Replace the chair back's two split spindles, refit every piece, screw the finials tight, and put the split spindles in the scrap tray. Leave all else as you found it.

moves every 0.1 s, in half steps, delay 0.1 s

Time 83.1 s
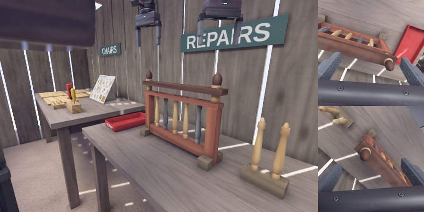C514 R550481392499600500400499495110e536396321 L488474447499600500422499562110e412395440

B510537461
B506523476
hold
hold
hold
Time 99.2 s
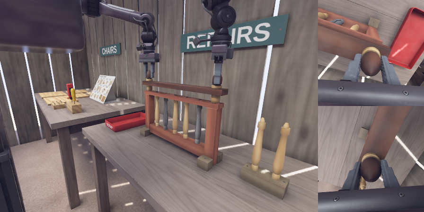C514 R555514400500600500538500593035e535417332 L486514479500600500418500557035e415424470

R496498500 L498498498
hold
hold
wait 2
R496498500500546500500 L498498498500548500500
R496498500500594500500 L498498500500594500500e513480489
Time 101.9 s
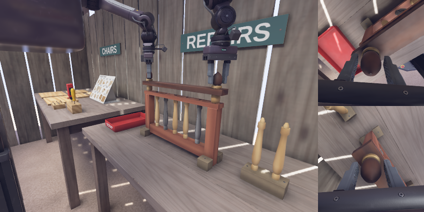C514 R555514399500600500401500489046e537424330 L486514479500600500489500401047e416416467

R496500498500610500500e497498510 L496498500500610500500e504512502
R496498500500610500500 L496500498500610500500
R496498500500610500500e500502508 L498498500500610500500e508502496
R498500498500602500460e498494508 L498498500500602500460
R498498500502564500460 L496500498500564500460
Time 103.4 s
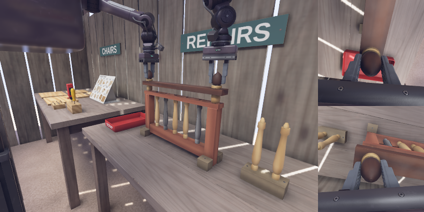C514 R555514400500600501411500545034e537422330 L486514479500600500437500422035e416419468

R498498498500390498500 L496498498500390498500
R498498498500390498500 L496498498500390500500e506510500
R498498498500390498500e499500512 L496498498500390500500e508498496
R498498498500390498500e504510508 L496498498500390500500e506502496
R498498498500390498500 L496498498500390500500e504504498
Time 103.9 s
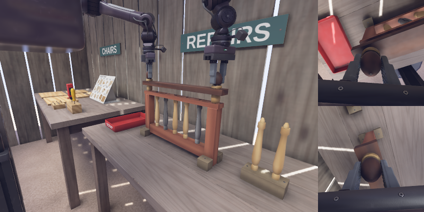C514 R555514400500600500417500445034e535417332 L486514479500600500536500407035e415423470

R498498498500390498500e500504508 L496498498500390498500e506504498
R498498498500388498500 L496498498500390500500e508502496
R498498498500390498500e502506506 L496498498500390500500e508500496
R498498498500390498500 L496498498500390500500e508500496
R498498498500390500500e500500508 L496498498500390500500e506504498
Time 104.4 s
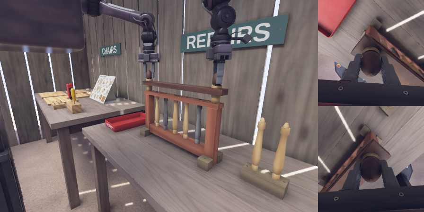C514 R555514400500600500506500400034e535418332 L486514479500600500599500484035e415423470

R498498498500390500500e502506506 L496498498500390500500e508504496
R498498498500390500500 L496498498500390500500e508502496
R498498498500390500500e500504506 L496498498500390500500e508504498
R498498498500390500500 L496498498500390500500e510504497
R498498498500388500500e502504506 L496498498500388500500e508504496
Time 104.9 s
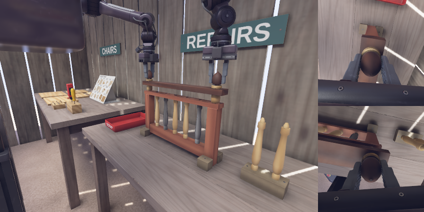C514 R555514400500600500589500455034e535418332 L486514479500600500563500578035e415423470

R498498498500388500500 L496498498500390500500e508500496
R498498498500390500500e502504508 L496498498500390500500e508502496
R498498498500390500500 L496498498500390500500e508502496
R498498498500390500500e502506508 L496498498500390500500e508506498
R498498498500390500500 L496498498500390500500e508506498
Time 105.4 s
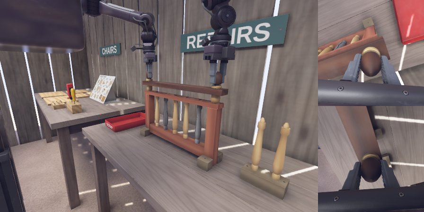C514 R555514400500600500583500555034e535417332 L486514479500600500464500593035e415422470

R498498498500398500512 L496498498500396500511
R498498498500436500500 L496498498500436500500
L496498500500478500500
R498498498500496500500
L498498498
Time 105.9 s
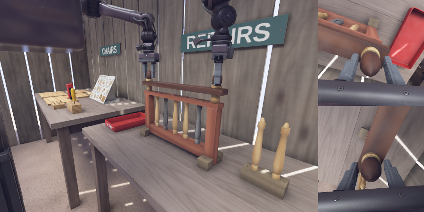C514 R555514400500600500538500593046e535416332 L486514479500600500417500556046e414424471

hold
hold
hold
R496498498500546500500 L498500498500546500500e513488491
R496498498500594500500 L498500498500592500500
R498498498500610500500 L498496498502610500500
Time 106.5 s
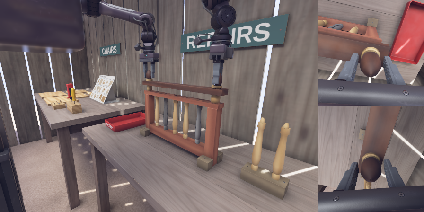C514 R555513400500600500559500581046e535417332 L486514479500600500434500575046e415423470

R498500498500610500500 L496498500502610500500e513478487
R496500498500610500500 L496498500500610500500
R496498500500610500500 L496498500500610500500
R496498500500610500500e504514506 L496498500500610500500e510494493
R498498500500610500500 L498498500500610500500e508502496
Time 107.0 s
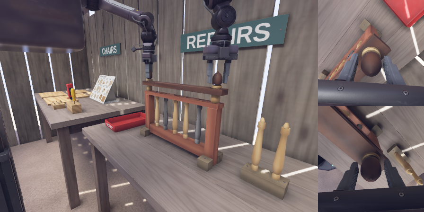C514 R555513400500600501599500490046e537423330 L486514479500600500532500595046e416417467

R498498498500610500500e499500510 L498500498500610500500e508504496
R498498500500610500500 L496500498500610500500e506504498
R496496500500608500500e499502510 L496498500500610500500e506508500
R496498498500610500500e499500510 L496498500500608500500
R496498500500610500500 L498498500500608500500e508502496
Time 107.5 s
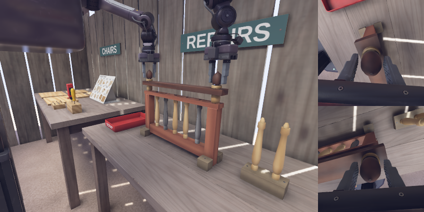C514 R555514399500600500541500409046e537424330 L486514479500600500598500520046e416417467

R496498498500610500500e499500510 L498498498500610500500e508508500
R498500498500610500500 L496500498500610500500e506508500
R498498500500610500500e497496512 L496498500500610500500e506504498
R496498498500610500500 L496498500500610500500e506506498
R496496500500610500500e499502510 L498498500500610500500
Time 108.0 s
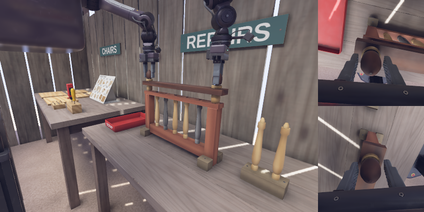C514 R556514399500600500441501419046e537424330 L486514479500600500567500426046e416417467

R496500498500610500500e499500512 L496500500500610500500e506502498
R498498500500610500500 L498498498500610498500e504510502
R496498500500610500500e499500512 L496500500500610500500e508506498
R498498500500610500500 L496500500500610500500e508506498
R498498500500610500500e502504508 L498498498500610500500e508502496
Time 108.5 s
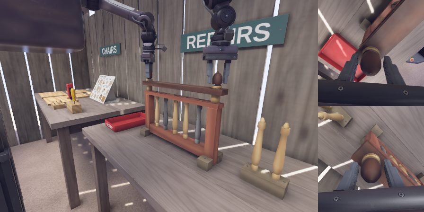C514 R555513400501600500401501510046e537424330 L486514479500600500469500405046e416417467

R496500498500610502500e500500508 L496498498500610500500e508502496
R498498498500610500500 L498498500500610500500
R498498498500602500500e502510506 L496500500500602500500
R496498498500564500500 L496498498500564500500
R496498500500522500500 L498498498500522500500
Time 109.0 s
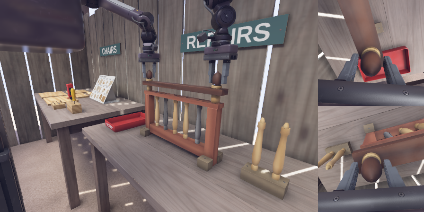C514 R555514399500600500453500588046e538425330 L486514479500600500404500473046e417414466

hold
R498498500500500500460 L496500500500500500460
R498498498500500500460 L496498500500500500460
R496498498500500500460 L496498500500500500460
hold
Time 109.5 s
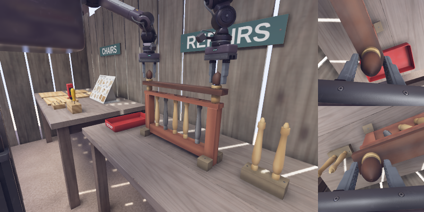C514 R555514399500600500457500590046e538425330 L486514479500600500403500477046e417414465

R496498500500500500460
R498498498500500500465 L496498498500500500465
R498498498500492498500 L496498498500492498500
R498498498500454498500 L496498498500452498500
R498498498500412500500 L496498498500412500500
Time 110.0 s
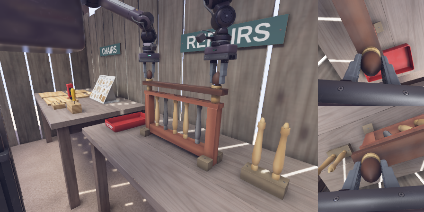C514 R555514400500600500450500587034e538425330 L486514479500600500405500470034e417414466

R498498498500394500500e495484514 L496498498500394500500
R498498498500390500500 L496498498500390498500
R498498498500390500500 L496498498500390498500
R498498498500390498500e493480514 L496498498500390500500
R498498498500390498500 L496498498500390500500
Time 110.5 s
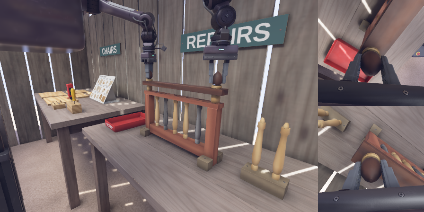C514 R555513400500600500400500505034e537422330 L486514479500600500474500403034e415420469

R498498498500388500500 L496498498500388498500e506510500
R498498498500390500500e497496512 L496498498500390500500e508498494
R498498498500390498500 L496498498500390500500e508502496
R498498498500390498500e500502508 L496498498502390500500e506504498
R498498498500390500500 L496498498502390500500e510504497
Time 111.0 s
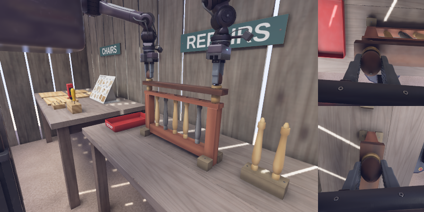C514 R555513400500600500446500416034e535417332 L486513479500600500571500429034e415423470

R498498498500390500500e502504508 L496498498500390500500e508500496
R498498498500390498500 L496498500500390500500e508500496
R498498498500390500500e502506506 L496498500502390500500e508500496
R498498498500390500500 L496498500502390500500e506506498
R498498498500390500500e500504506 L496498500500390500500e508504496
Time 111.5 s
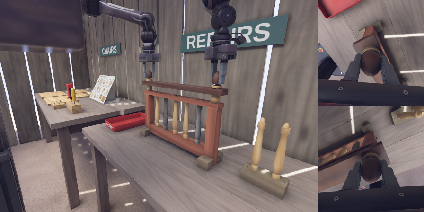C514 R555513400500600500546500411034e535418332 L486513479500600500597500526034e415422470

R498498498500390498500 L496498500500390500500e510500495
R498498498502390500500e502506504 L496498498502390500500e508502496
R498498498500390500500 L496498498500390500500e508504498
R498498498500390500500e500502508 L496498498500390500500e508504498
R498498498500388500500 L496498498500390500500e512500495
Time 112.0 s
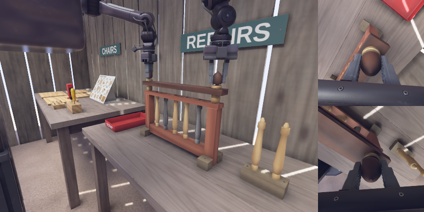C514 R555513400500600500600500496034e535417332 L486513479500600500526500597034e415423470

R498498498500390498500e500504508 L496498498500390500500e508502496
R498498498500390498500 L496498498500390500500e508502496
R498498498500390500500e497494510 L496498498500388500500
R498498498500398500512 L496498498500396500512
R498498498500436500500 L496498498500436500500
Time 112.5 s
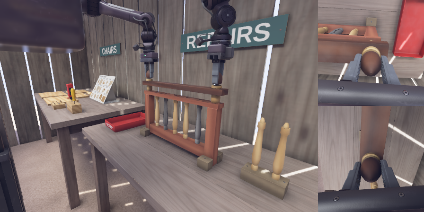C514 R555513400500600500555500584034e535417332 L486513479500600500429500571034e415423470

R498498498500476500500 L496498498500478500500
hold
hold
R496498498
hold
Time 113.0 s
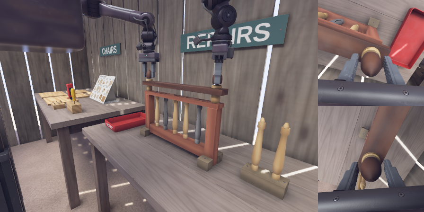C514 R555513399500600500537500593046e534415332 L486513478500600500417500556046e414425471

hold
R498498500500548500500 L498500500500546500500
R498498498500594500500 L498500500500594500500e511480489
R496500498500608500500 L498498498500610500500
R496498498500610500500 L498496496500610500500
R498498498500610500500 L496498498500610500500e513478487
